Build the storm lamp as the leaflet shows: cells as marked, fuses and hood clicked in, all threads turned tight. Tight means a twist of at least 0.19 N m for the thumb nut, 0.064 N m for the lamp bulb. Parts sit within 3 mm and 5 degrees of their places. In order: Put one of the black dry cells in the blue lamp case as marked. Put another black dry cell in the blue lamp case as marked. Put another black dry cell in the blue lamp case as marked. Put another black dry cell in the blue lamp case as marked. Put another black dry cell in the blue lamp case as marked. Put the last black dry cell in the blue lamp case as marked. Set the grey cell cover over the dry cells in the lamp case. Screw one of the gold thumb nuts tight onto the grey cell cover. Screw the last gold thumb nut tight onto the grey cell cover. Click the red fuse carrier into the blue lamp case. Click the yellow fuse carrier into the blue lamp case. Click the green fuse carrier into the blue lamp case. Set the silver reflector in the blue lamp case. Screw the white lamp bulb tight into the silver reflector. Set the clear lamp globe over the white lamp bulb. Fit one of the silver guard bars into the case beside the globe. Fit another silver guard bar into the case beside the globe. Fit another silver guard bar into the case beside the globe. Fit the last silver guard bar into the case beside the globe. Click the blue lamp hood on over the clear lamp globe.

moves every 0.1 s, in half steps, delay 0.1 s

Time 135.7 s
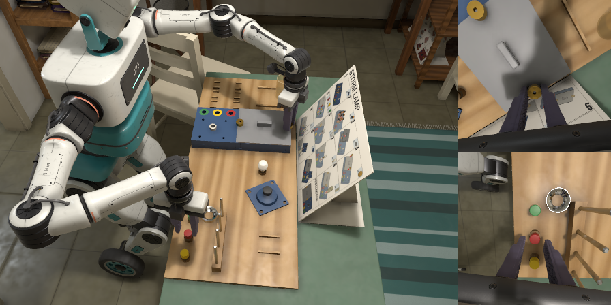C550 R471747385500600500597500477037e404677353 L551747484500600500552500585026e498679537

hold
L500500500500498500510
L500500500500486500508
L500500500500446500500
L500500500500406500500e499494496
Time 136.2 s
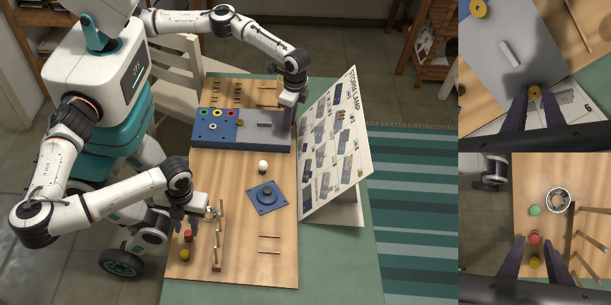C550 R471747385500600500597500477037e404677353 L551747484500600500544500590026e498679537

L500500500500388500500
L500500500500384500500
L500502500500384500500e499494496
L500502500500384500500
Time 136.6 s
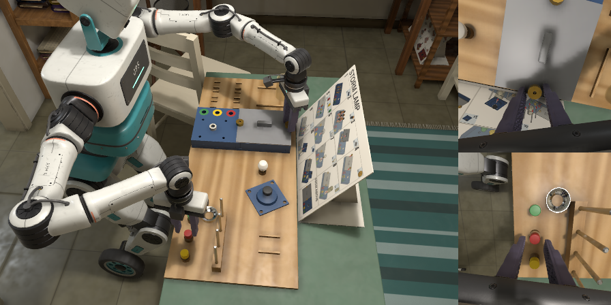C550 R471747385500600500597500477037e404677353 L551747483500600500463500593034e498679536

L500498500500384500500
L500500500500384500500
L500500500500384500500e499492498
L500500500500384500500
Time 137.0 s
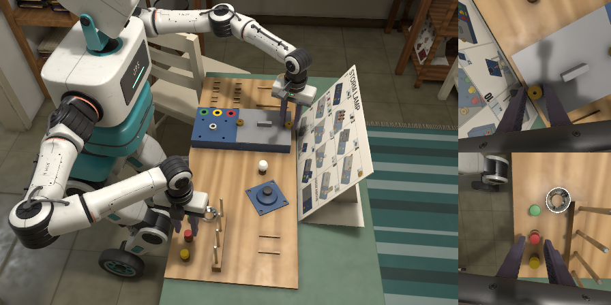C550 R471747385500600500597500477037e404677353 L551747484499600500405499531034e498678536

L500500500500384500500
L500500500500384500500e498494501
L500500500500384500500
L500498500500384500500
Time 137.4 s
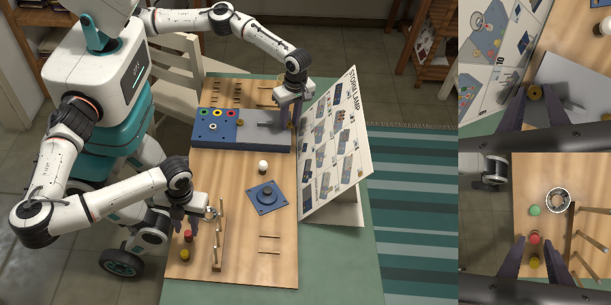C550 R471747385500600500597500477037e404677353 L552747484499600500415499447034e498677536

L500500500500384500500e497492502
L500500500499384498500
L500500500499384498500
L501500502500384500500e498492497
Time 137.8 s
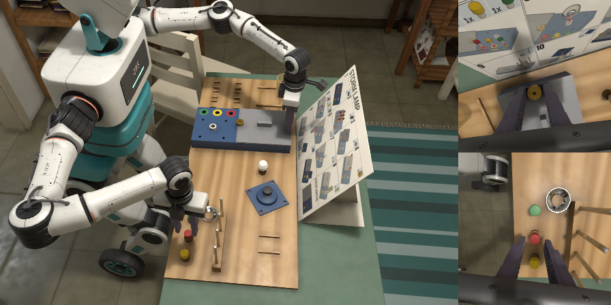C550 R471747385500600500597500477037e404677353 L551747483500600499486499401034e498675536

L500500500500384500500
L502500499500384500500
L500502500498384501500e498492497
L500500500499384498500
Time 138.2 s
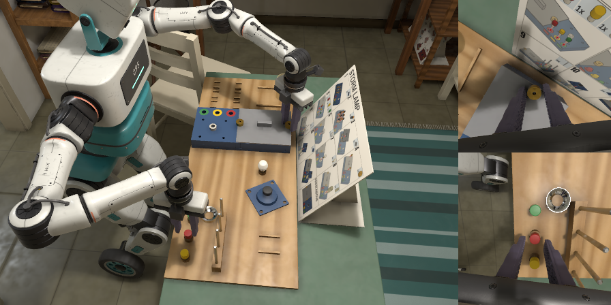C550 R471747385500600500597500477037e404677353 L552747484500600500567500426034e497674536

L500498500499384498500
L500500500500384500500
L500500500500384500500e497494492
L500500500500392500500
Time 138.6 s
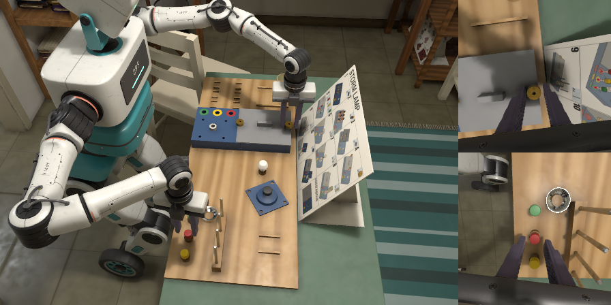C550 R471747385500600500597500477037e404677353 L552747484500600500600500504034e497673535

L500498500499432498500
hold
L500500500500496500500
hold
